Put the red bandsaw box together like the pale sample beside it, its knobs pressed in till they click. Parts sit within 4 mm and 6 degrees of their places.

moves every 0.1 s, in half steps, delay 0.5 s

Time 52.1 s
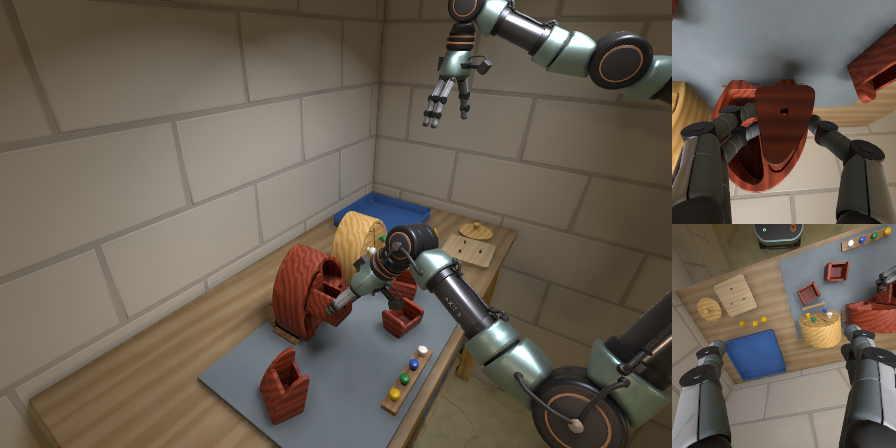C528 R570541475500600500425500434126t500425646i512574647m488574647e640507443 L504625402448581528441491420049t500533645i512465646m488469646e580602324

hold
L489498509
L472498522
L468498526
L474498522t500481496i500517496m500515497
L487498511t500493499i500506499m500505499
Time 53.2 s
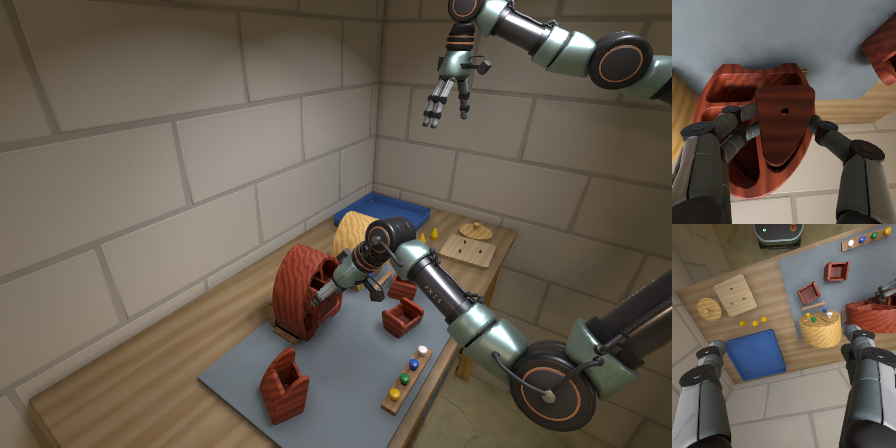C528 R570541475500600500425500434126t500425646i512574647m488574647e640507443 L496625408448581528441491420049t500534645i512465646m488469646e576601333

Li500494500
Li500497500
hold
L506498496
L521498488
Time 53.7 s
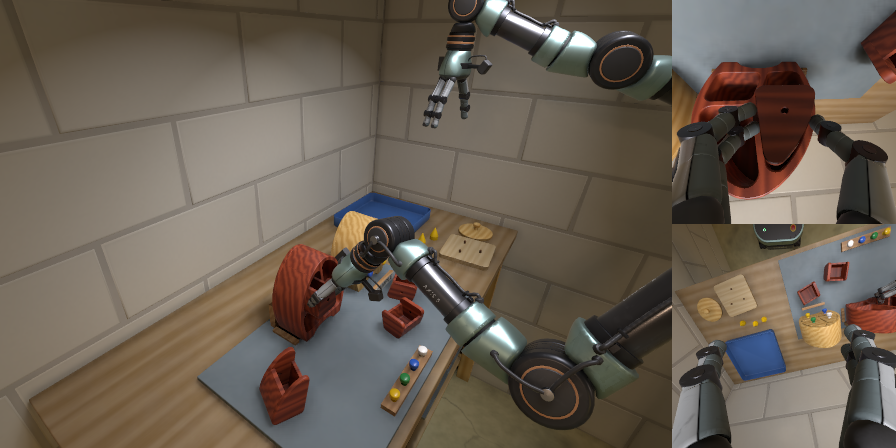C528 R570541474500600500425500434126t500425646i512574647m488574647e640507443 L495625408448581528441491420058t500538645i512462646m488465646e576601334

L536498477
L538498471
L530498470502500498500
L513504467506500494500
L495510465509500491500
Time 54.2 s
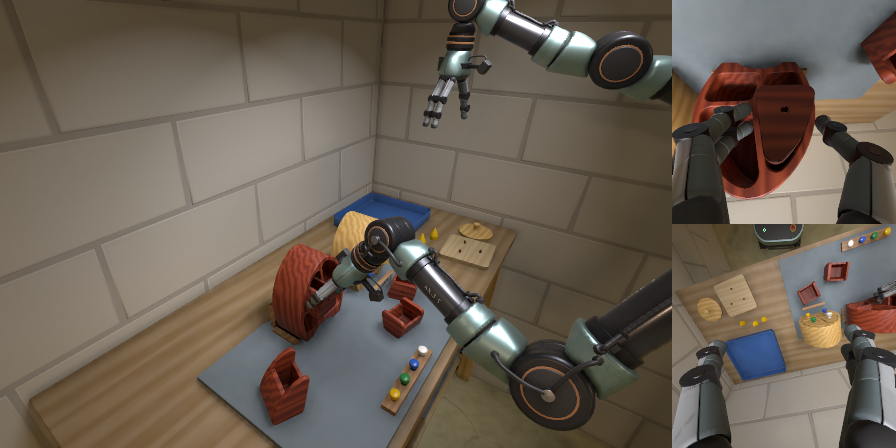C528 R570541475500600500425500434126t500425646i512574647m488574647e640507443 L496625408448581529441490420070t500544645i512457646m488457646e576601334

L484510471509500491500
L479508482506500494500
L474504502
L470498520500500498500
L472496526
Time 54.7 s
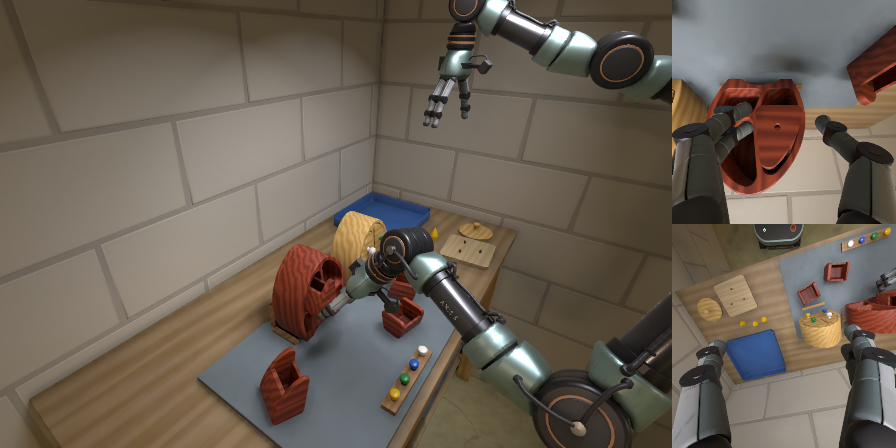C528 R571541474500600500425500434126t500425646i512574647m488574647e640507443 L502627399451581532441496419070t500544645i512457646m488457646e576599318

L474496522
L481496515
L487496509
L498498502
L506496498
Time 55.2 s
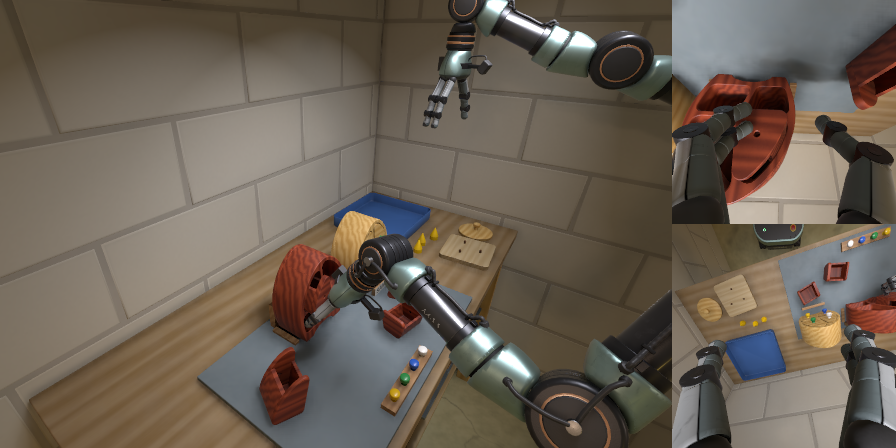C528 R570541475500600500425500434126t500425646i512574647m488574647e640507444 L494628400454582534441500419070t500544645i512457646m488457646e572597322

hold
L504498498
hold
hold
L519496489
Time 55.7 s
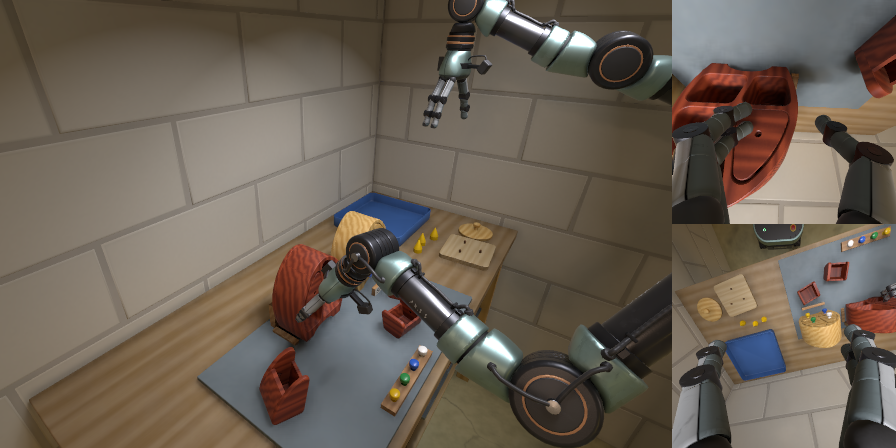C528 R570541474500600500425500434126t500425646i512574647m488574647e640507443 L491628402454582534441500419070t500544645i512457646m488457646e571597326

L534496477t500503500i500498500m500498500
L549498466
L555496462
L553496462t500501500
L549498466
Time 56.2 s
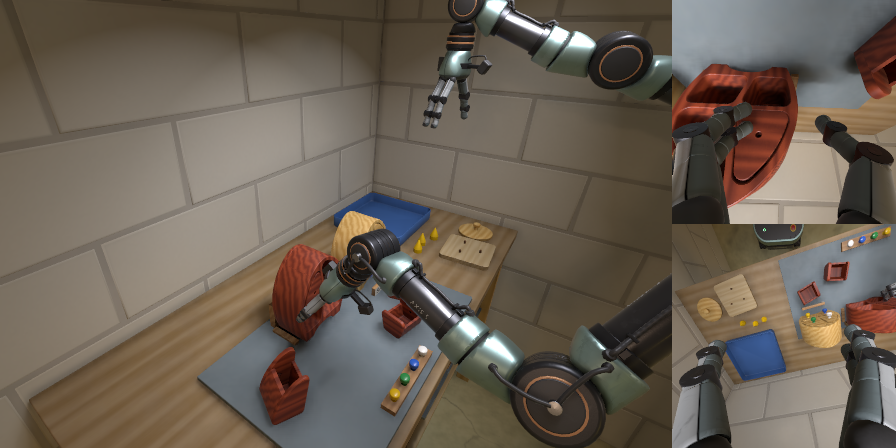C528 R570541475500600500425500434126t500425646i512574647m488574647e640507443 L491628402454582534441500419070t500544645i512457646m488457646e571597325

L536498475
L525498484
L515498491
hold
hold
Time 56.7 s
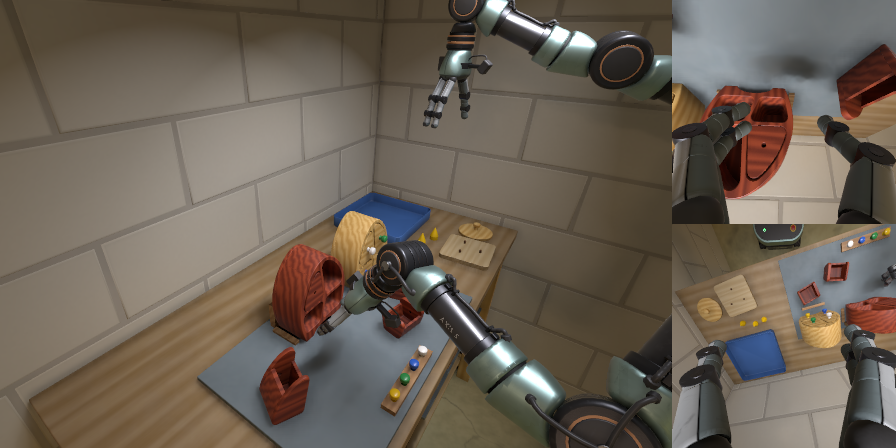C528 R570541474500600500425500434126t500425646i512574647m488574647e640507443 L504628392454582534441500419074t500547645i512456646m488455646e575595309

B500500499
B496504491
B490510476
B484517460
B480522448
B476526438
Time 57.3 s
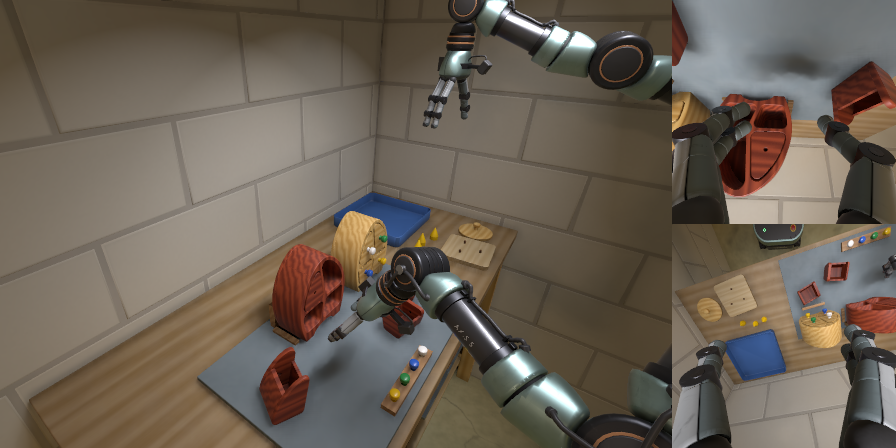C528 R570541475500600500425500434126t500425646i512574647m488574647e640507444 L508628389454582534441500419074t500547645i512455646m488455646e575592302

B474529431
B474529432
B477526438
B480522446
B485517459
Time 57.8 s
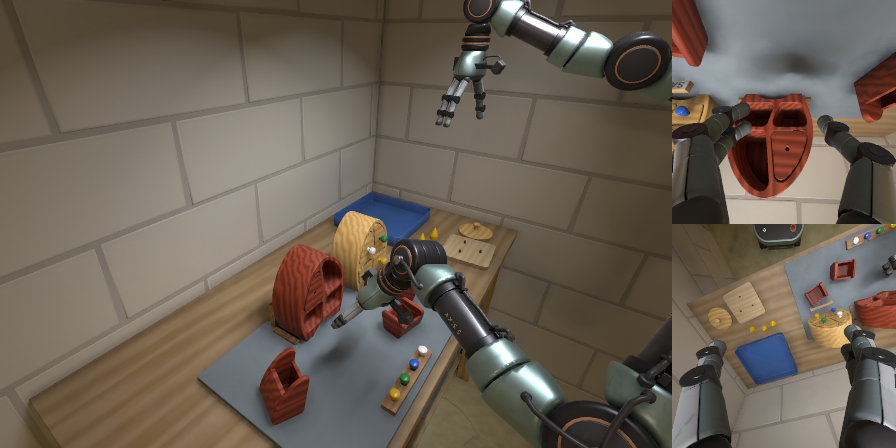C528 R585541477500600500417500445126t500425646i512574647m488574647e652507435 L512628401459582539431500428074t500547645i512455646m488455646e565591305

B490510475
B497503491
hold
hold
hold
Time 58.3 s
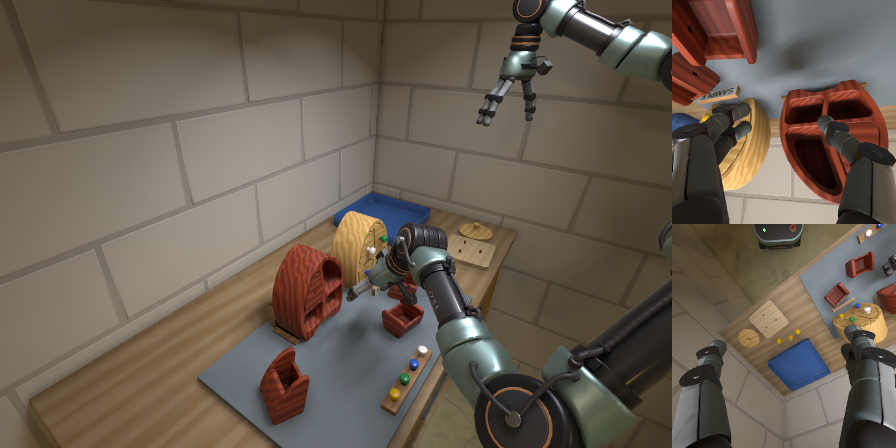C528 R611541476500600500406500465126t500425646i512574647m488574647e666507422 L522628419469582548416500446074t500547645i512455646m488455646e553592314

hold
L502496494502500500500
hold
hold
hold
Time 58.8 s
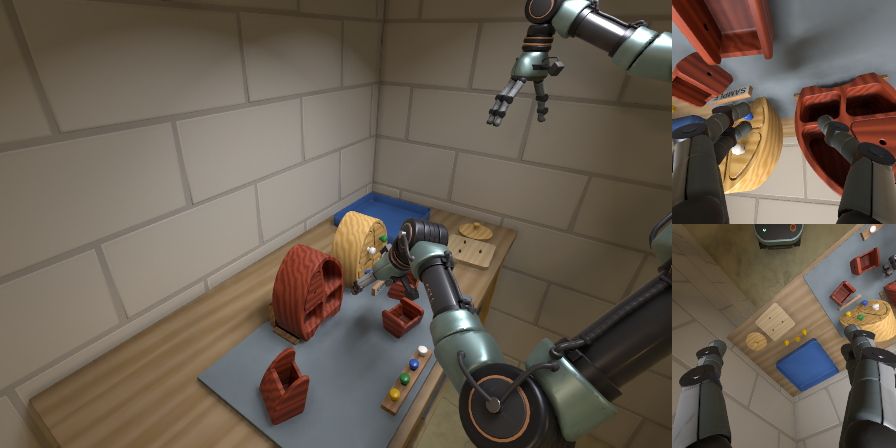C528 R615542477500600500405500468126t500425646i512574647m488574647e667507421 L524628422470582549414500448074t500547645i512455646m488455646e552592315

L499494492500492498500
L495492484502484496500
R505498492 L492490473504476496500
L488488469504470494500
L487484467503466492500
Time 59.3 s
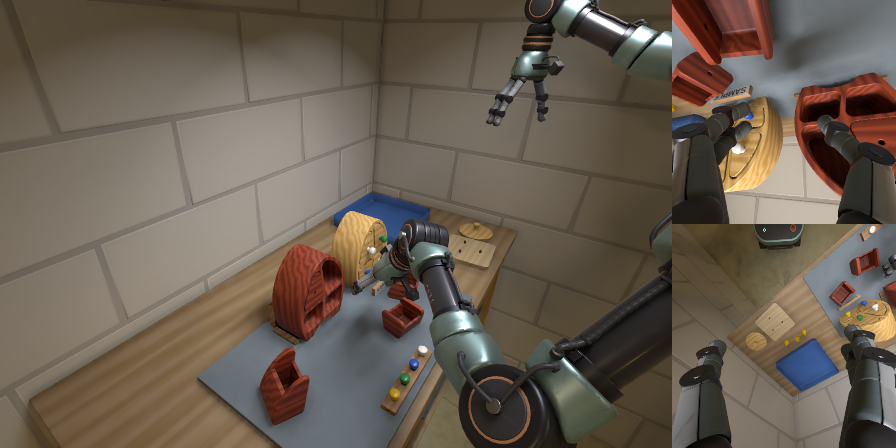C528 R614541476500600500405500468126t500425646i512574647m488574647e667507420 L524628421471582549414500448074t500547645i512455646m488455646e552592314

L487484467503464492500
L487486467505462492500
L486488469505464492500
L487486467505464492500
L487486467503464492500
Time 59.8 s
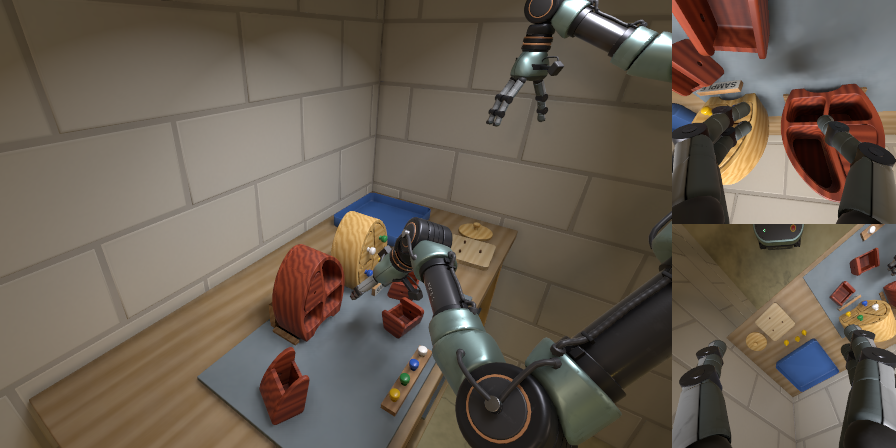C528 R614541476500600500405500468126t500425646i512574647m488574647e667507420 L521626416465582545427506432074t500547645i512455646m488455646e548587310

L484486469502464494500
L484486471504464494500
L486488471504464494500
L488490471505464492500
L488490473504464494500
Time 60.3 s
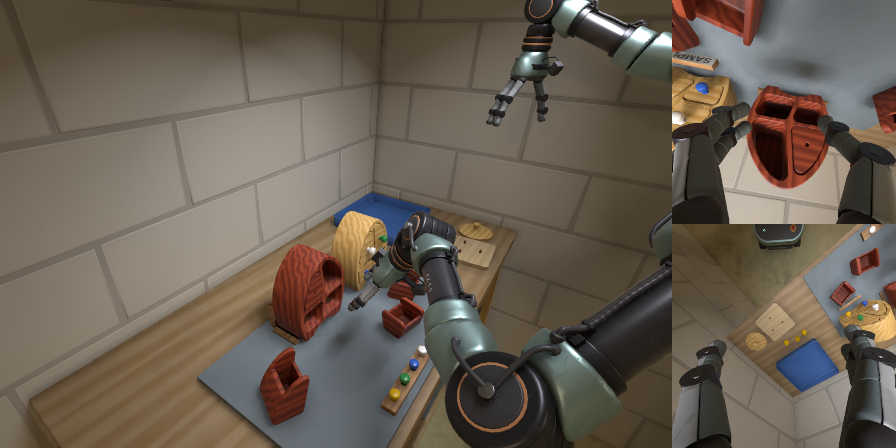C528 R614541476500600500405500468126t500425646i512574647m488574647e667507420 L517624408458583535452513413074t500547645i512455646m488455646e544580307

L486488473504462494500
L486490475506464494500
L486490475506464494500
L488492475504464494500
L486490477504464496500
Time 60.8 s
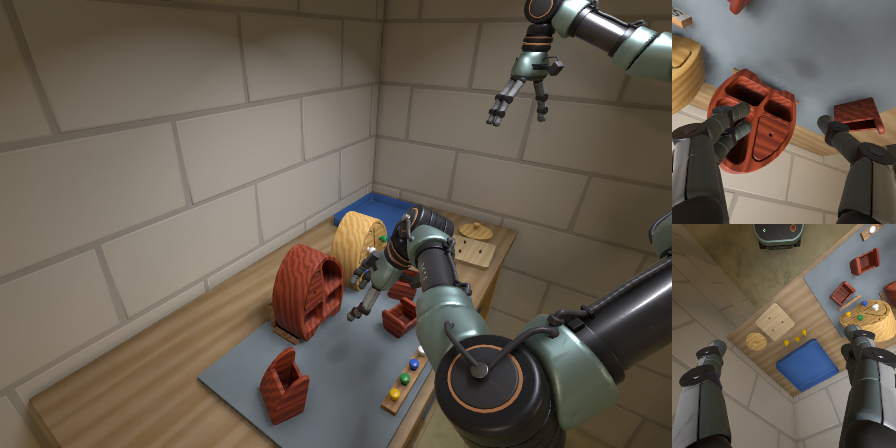C528 R614541476500600500405500468126t500425646i512574647m488574647e667507420 L513621400453585523485518403074t500547645i512455646m488455646e540574307

L488490479504464496500
L488492479504464496500
L488494479504464496500
L487492481504464496500
L487494481506464496500
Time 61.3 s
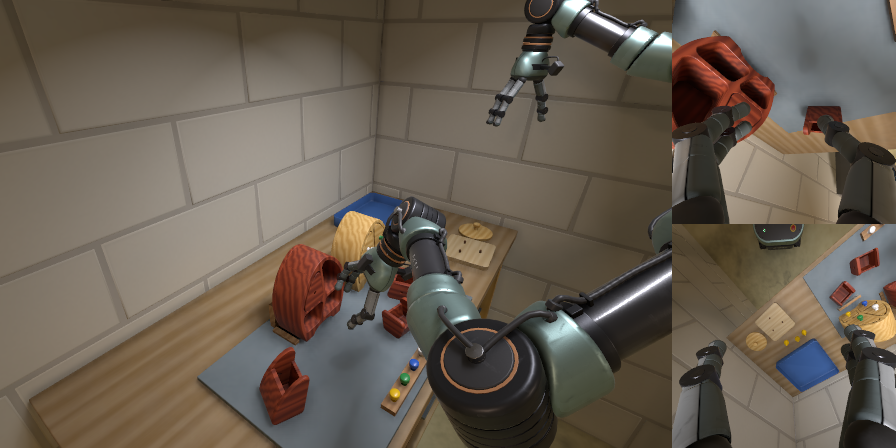C528 R614541476500600500405500468126t500425646i512574647m488574647e667507420 L508619393452587509524523406074t500547645i512455646m488455646e537569307

L487496481506464496500
L485496481504462498500
L483498483504462498500
L483500485504464498500
L483502485504464500500
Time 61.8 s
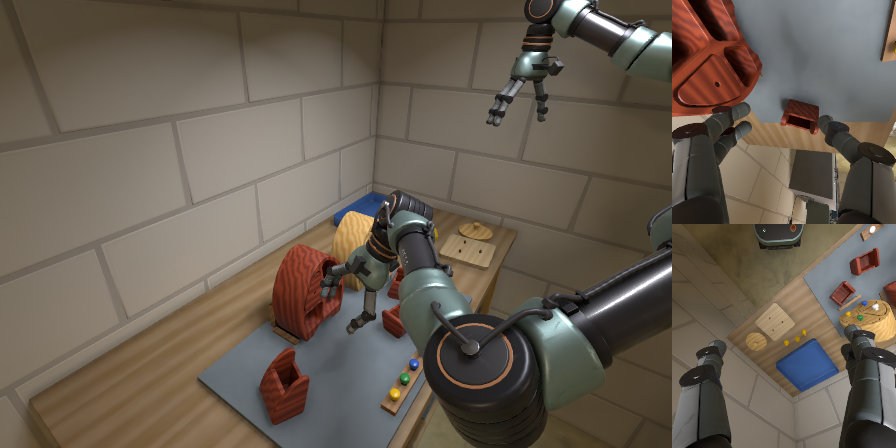C528 R614541476500600500405500468126t500425646i512574647m488574647e667507420 L503618387455589497555525420074t500547645i512455646m488455646e537570310

L483504485504464500500
L483504487504464500500
L481508488504464500500
L481510488502464502500
L481512490502464502500
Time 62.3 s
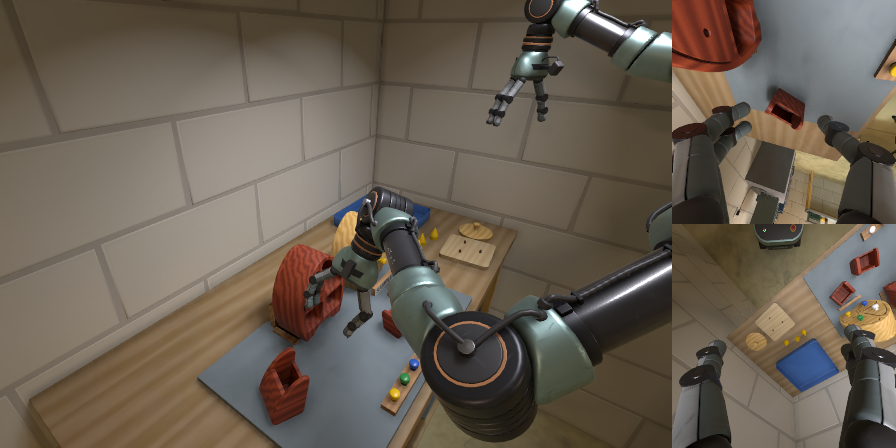C528 R614541476500600500405500468126t500425646i512574647m488574647e667507420 L498618383460591486580527446074t500547645i512455646m488455646e538573314

L479514492502462502500
L476518494502462504500
L476520496500464506500
L476522498500464506500
L476522498502464506500
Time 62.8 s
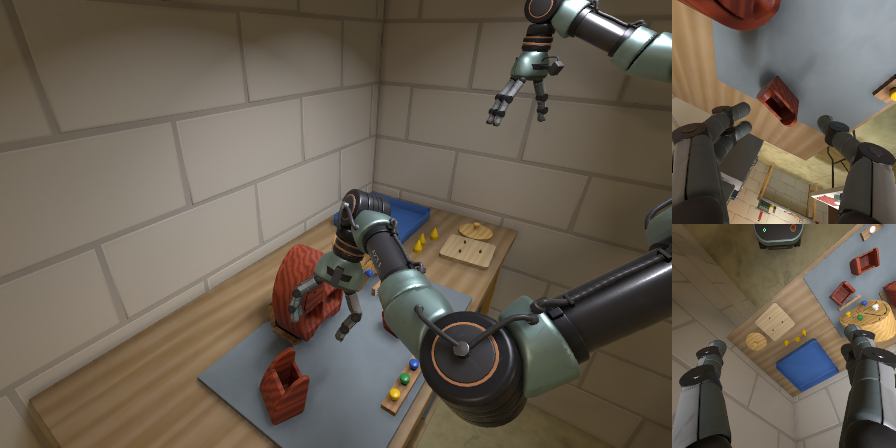C528 R614541476500600500405500468126t500425646i512574647m488574647e667507420 L493621380466591477592528474074t500547645i512455646m488455646e539577319

L476522496502464506500
L476522496500464506500
L478520498500468504500
L480518498500472504500
L486512497500478504500
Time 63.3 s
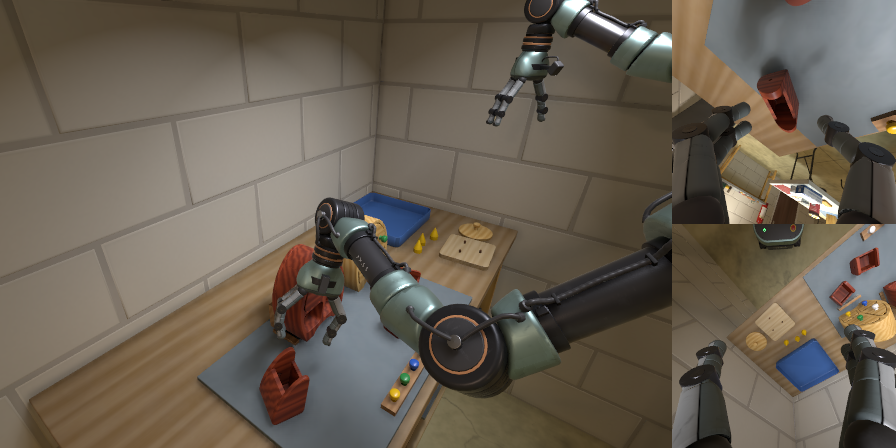C528 R614541476500600500405500468126t500425646i512574647m488574647e667507420 L486627379473590467595531508074t500547645i512455646m488455646e542582330

L492508497502486504500
L498500498502494502500
hold
hold
hold
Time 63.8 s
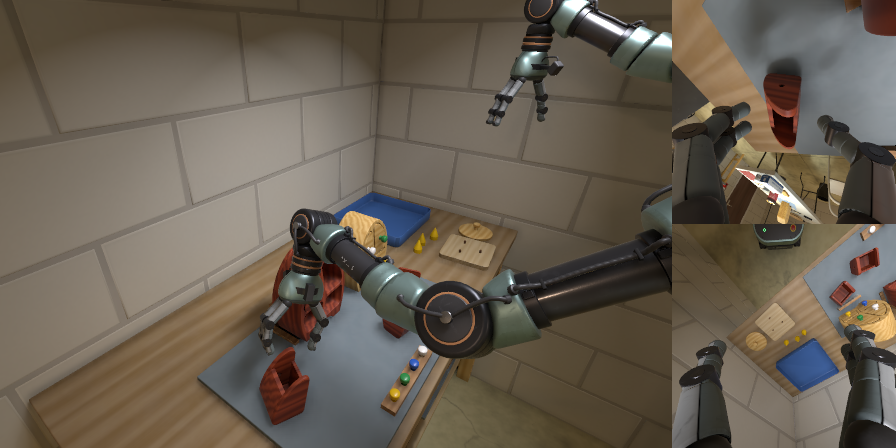C528 R614541476500600500405500468126t500425646i512574647m488574647e667507420 L479634379483589459585534539074t500547645i512455646m488455646e544581345

L497520490
L491542481
L490552479
L490552479t500496500i500503500m500503500
L493544481t500495500i500504500m500504500
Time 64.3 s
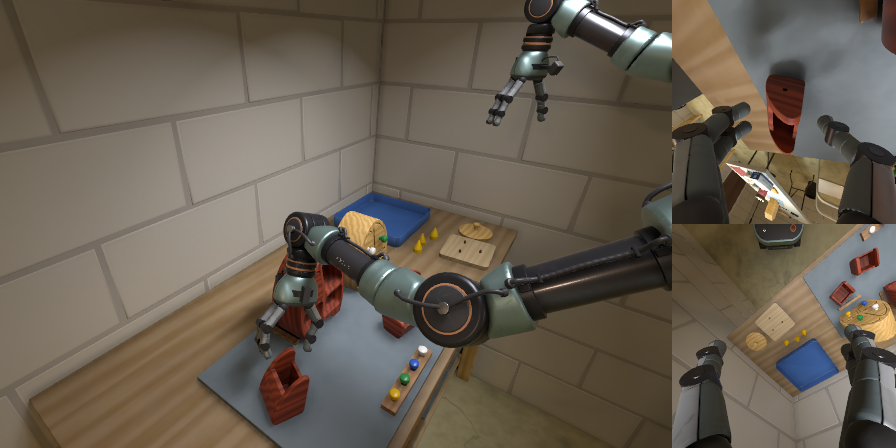C528 R614541476500600500405500468126t500425646i512574647m488574647e667507420 L478634379484590459583535543074t500547645i512455646m488455646e544581345

L495532486t500497500i500503500m500503500
L499514492500500502500t500494500i500505500m500505500
Lt500500501i500500501m500500501
Lt500501500
Lt500496500i500504500m500504500
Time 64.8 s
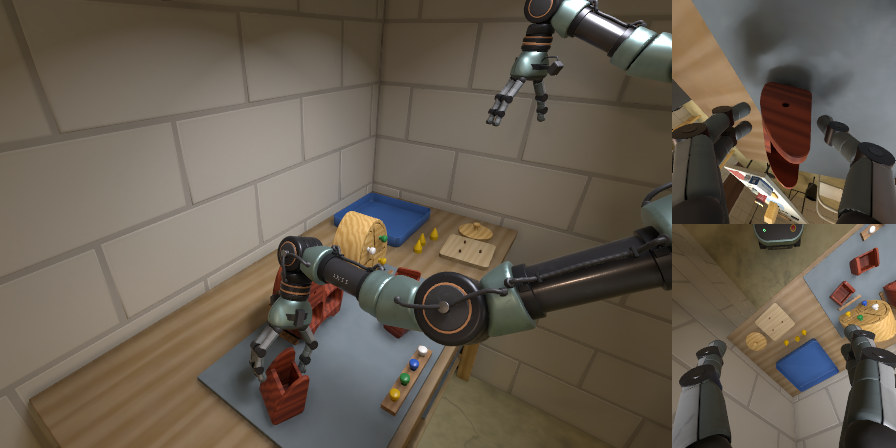C528 R614541476500600500405500468126t500425646i512574647m488574647e667507420 L475647374484590458583535543072t500545645i512456646m488456646e544581347

hold
hold
Lt500495500i500505500m500505500
Lt500501500i500500501m500505500
Lt500499500i500501500m500501500
Lt500489498i500508499m500507499
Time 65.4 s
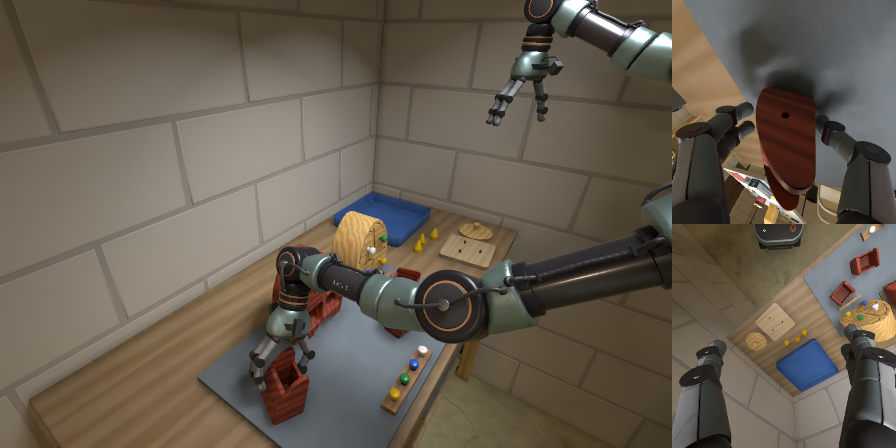C528 R614541476500600500405500468126t500425646i512574647m488574647e667507421 L474650373483589458583535543063t500540645i512461647m488460647e545581348

Lt500478495i500516497m500514497
L504494498t500471492i500521496m500520496
L504480498t500473493
L504464498502502500500t500473492i500522495m500522495
L512462499504508498500
L520468500506514498500
L530470500508522497500
L540472503512528495500
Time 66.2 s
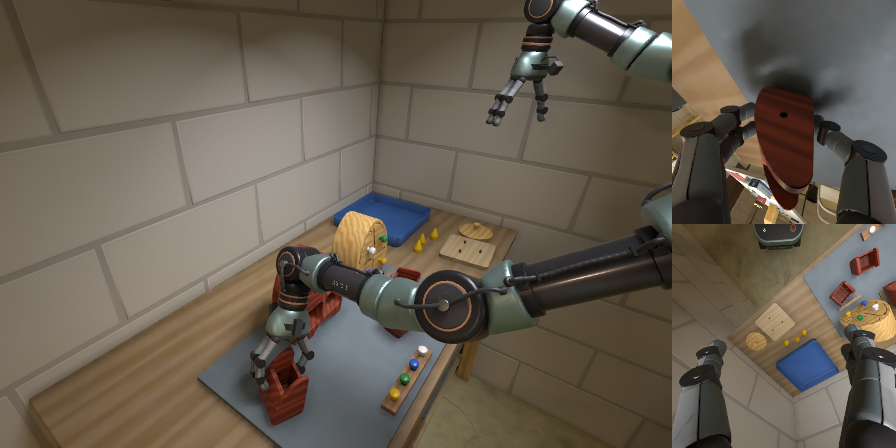C528 R614541476500600500405500468126t500425646i512574647m488574647e667507421 L474650373483589458583535543055t500536645i512464647m488465646e545581348

L544476503515532493500
L544478503515534493500
L544480505515534493500
L544482507513536493500
L539482509510536495500
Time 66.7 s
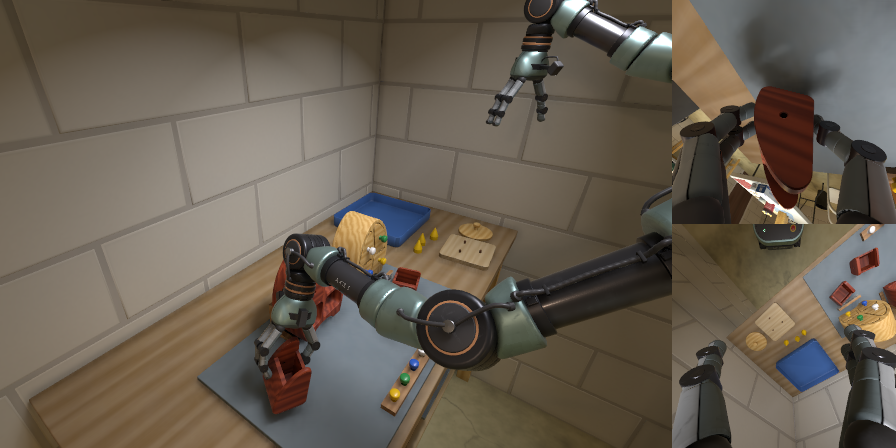C528 R614541476500600500405500468126t500425646i512574647m488574647e667507421 L478642374480591464588533535054t500536645i512464647m488465646e543583336

L535484509510536497500
L535486511508538497500
L533486513506538498500
L529486514504538500500
L527486514502538500500
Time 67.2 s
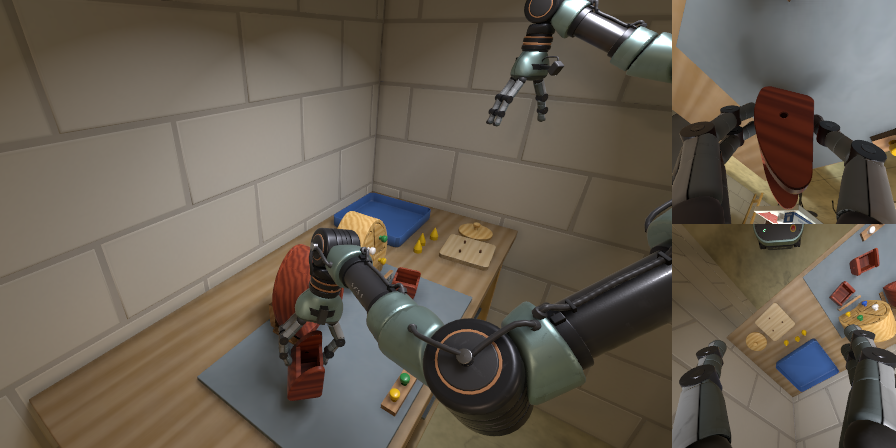C528 R614541476500600500405500468126t500425646i512574647m488574647e667507421 L489637376477596483597524508054t500536645i512464647m488465646e540577315

L525488514502538502500
L523488514502538504500
L521490514500536504500
L519490514500538504500
L517490515500538506500
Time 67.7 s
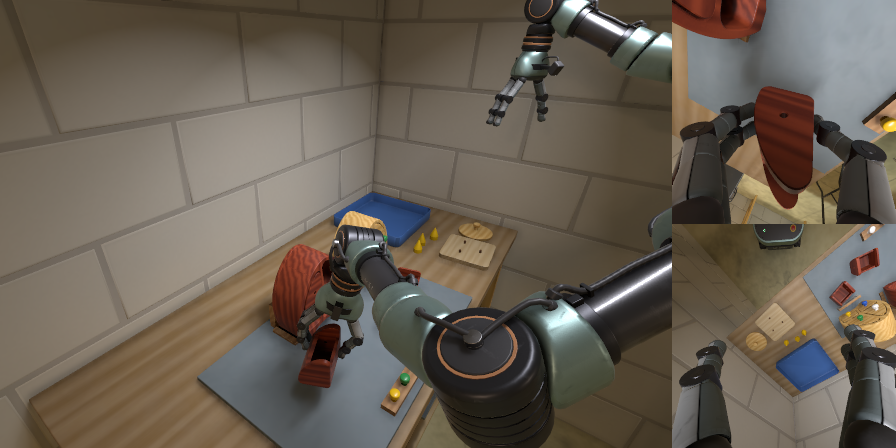C528 R614541476500600500405500468126t500425646i512574647m488574647e667507421 L497634380475597498594523476054t500536645i512464647m488465646e535565306

L517490515499536508500
L517492515498536506500
L517490517498538506500
L517490517500538506500
L517492515499536508500
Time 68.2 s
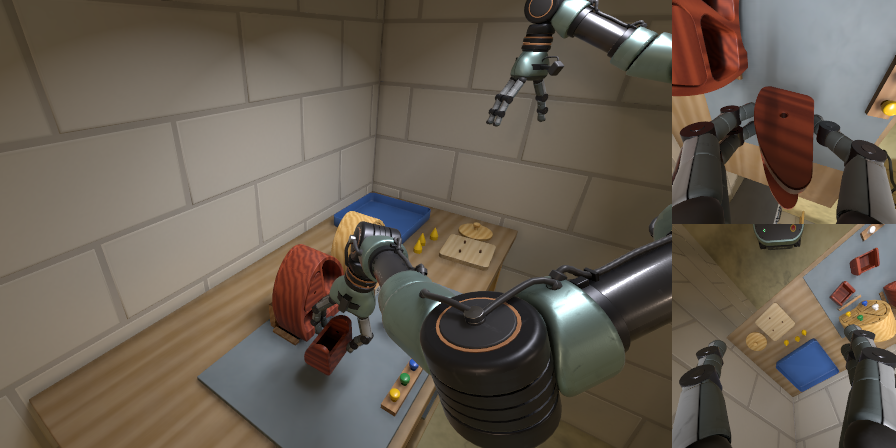C528 R614541476500600500405500468126t500425646i512574647m488574647e667507421 L503632385473596507579526444054t500536645i512464647m488465646e533558304

L517492517499538508500
L517492517502538506500
L519490518502538506500
L517490517500536506500
L517492519500536504500
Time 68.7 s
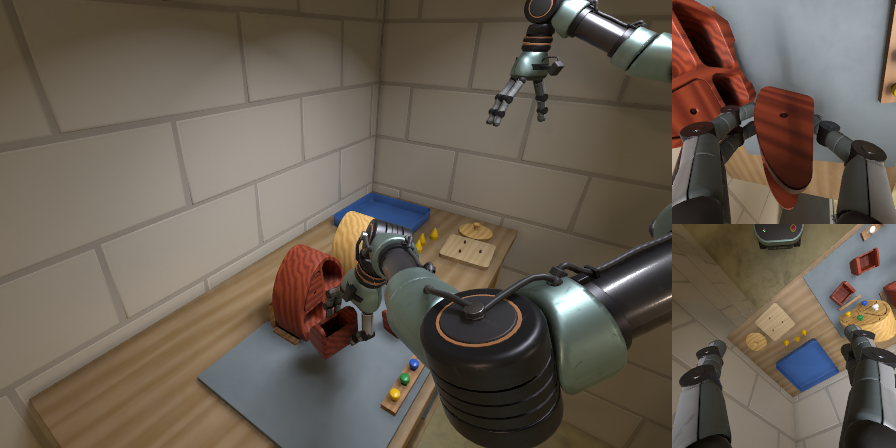C528 R614541476500600500405500468126t500425646i512574647m488574647e667507421 L507631391471594517549530418054t500536645i512464647m488465646e533557304

L517492519502538504500
L517492519504538504500
L517490517504538504500
L517490517502538504500
L517492519502536504500
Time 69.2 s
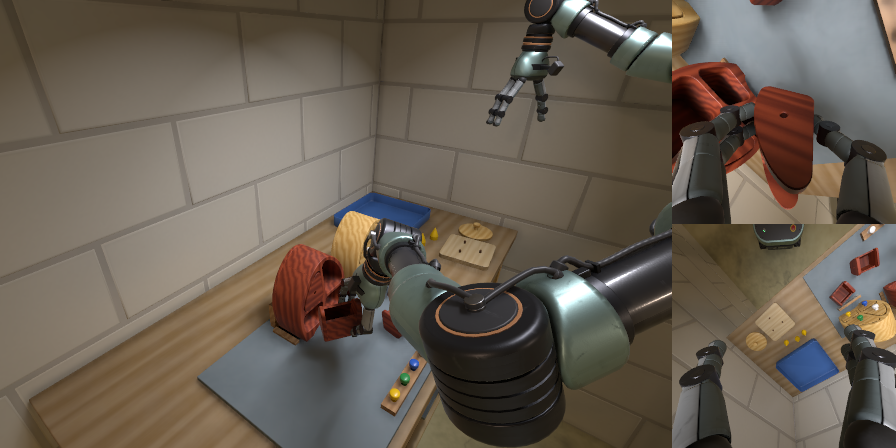C528 R614541476500600500405500468126t500425646i512574647m488574647e667507421 L511629397474593527516532407054t500536645i512464647m488465646e533557304

L516492521504538502500
L516492521504538502500
L517492519504536502500
L515492519504534502500
L507492519502528504500
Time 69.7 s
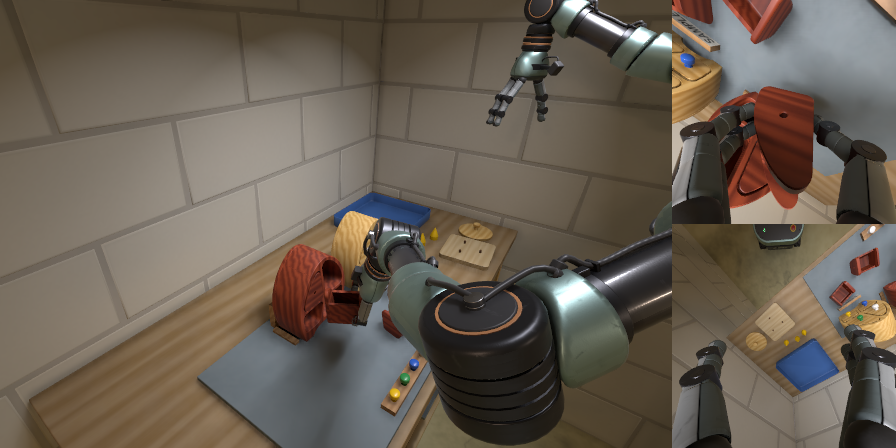C528 R614541476500600500405500468126t500425646i512574647m488574647e667507421 L515628402481591536484533407054t500536645i512464647m488465646e533556304

L501494518502522502500
L489496517
L481496517500504502500
L487496511
hold
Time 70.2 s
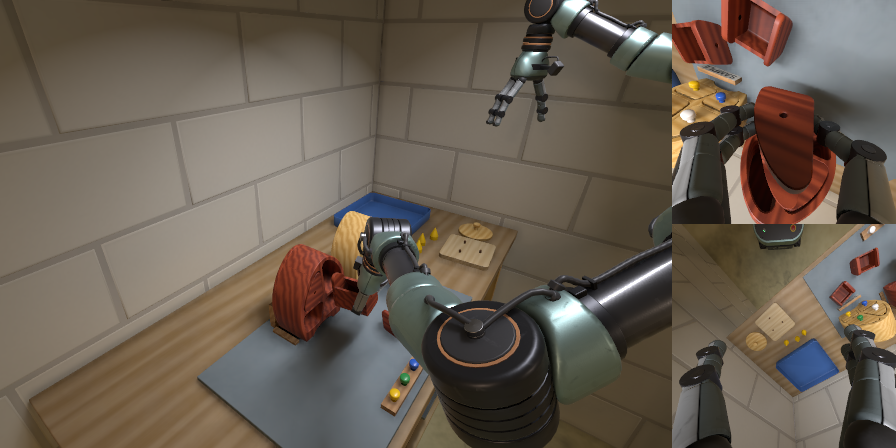C528 R614541476500600500405500468126t500425646i512574647m488574647e667507421 L519627409493590544453535419054t500536645i512464647m488465646e535563305

hold
hold
hold
hold
L498498500
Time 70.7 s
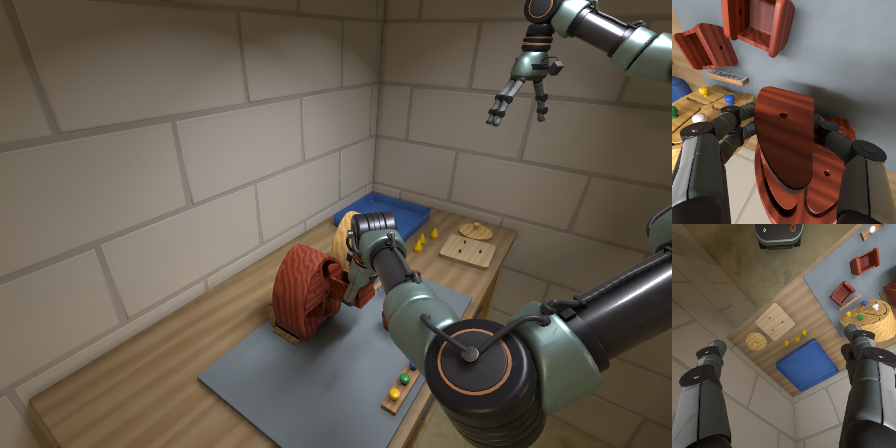C528 R614541476500600500405500468126t500425646i512574647m488574647e667507421 L516626414496590544444535425054t500536645i512464647m488465646e538573311

L494496502502500502500
L494496504504500504500
L494496504
L494496504
L494496506
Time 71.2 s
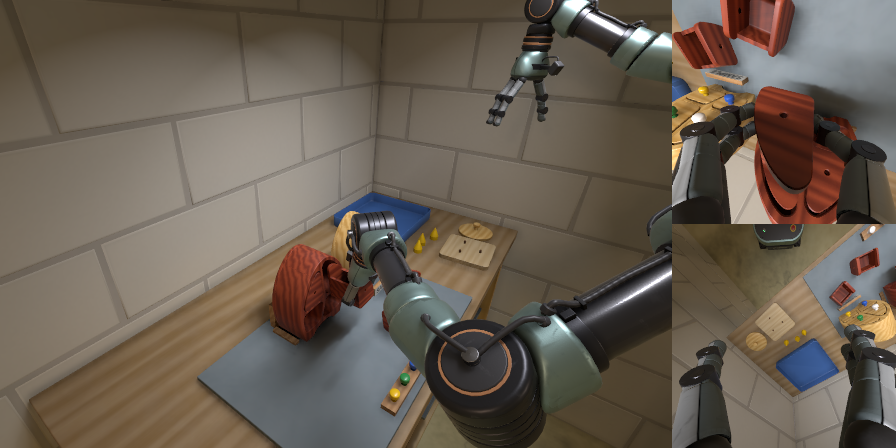C528 R614541476500600500405500468126t500425646i512574647m488574647e667507421 L515626414496590544444535425054t500536645i512464647m488465646e538573311

L494498506
hold
hold
hold
L487496507
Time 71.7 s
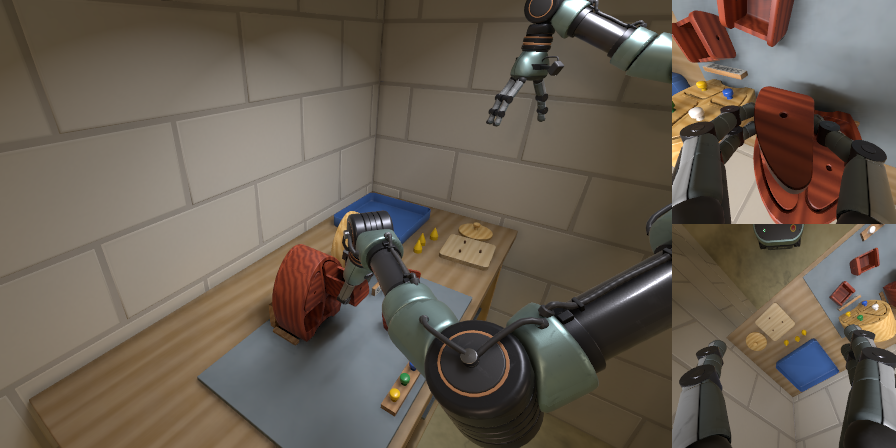C528 R614541476500600500405500468126t500425646i512574647m488574647e667507421 L513626416495589546444535425054t500536645i512464647m488465646e539574312

L473496518
L470498522
L477498518t500480495i500517497m500517497
L487498509t500493499i500506499m500506499
Lt500501500i500499500m500499500
Lt500502500i500498500m500498500
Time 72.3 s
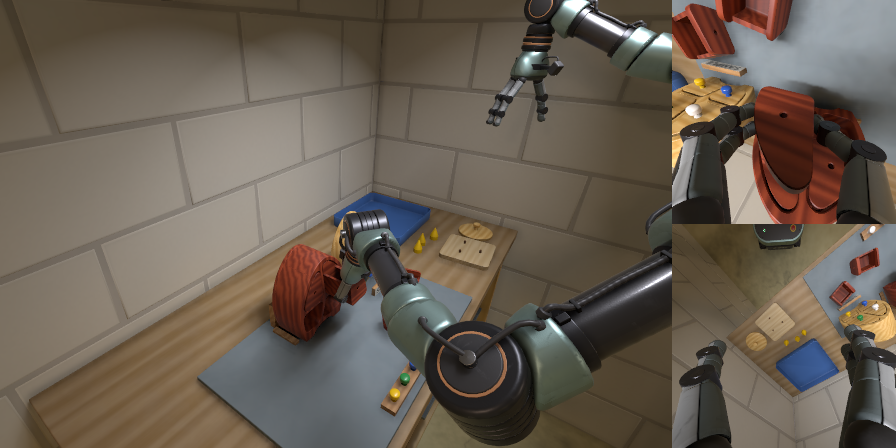C528 R614541476500600500405500468126t500425646i512574647m488574647e667507421 L511626417495589546444535425054t500536645i512464647m488465646e540577315

Lt500503500i500497500m500497500
Lt500504500i500496500m500496500
R506500496 Lt500506500i500494500m500494500
Li500497500m500496500
L504496500
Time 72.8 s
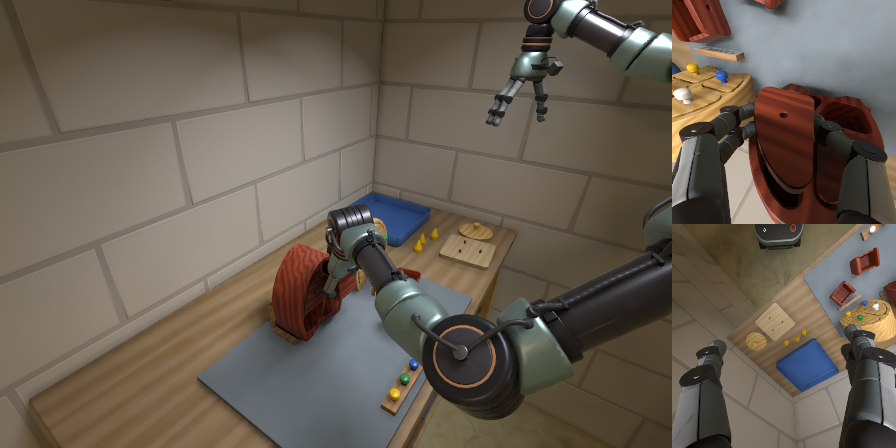C528 R614541476500600500405500468126t500425646i512574647m488574647e667507421 L505626421495589546444535425056t500537645i512463647m488464646e541581322

hold
L506496496
L519496483
L534496473
L539496469
